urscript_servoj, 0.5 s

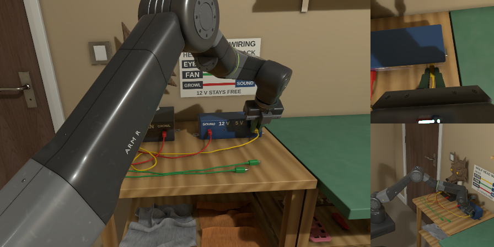R joints 39 59 41 22 57 -47, 669 -478 45, 50 -1 -86, -1 -100 0, 12. Torso joints 372. Camera -75 -206 347, 94 -3 -34, -5 -100 -3
servoj([0.6764, 1.0286, 0.7233, 0.3800, 0.9919, -0.8137])
rq_move(228)
set_torso([0.372])

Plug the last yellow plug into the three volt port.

servoj([0.6773, 1.0279, 0.7277, 0.3813, 0.9898, -0.8159])
rq_move(201)
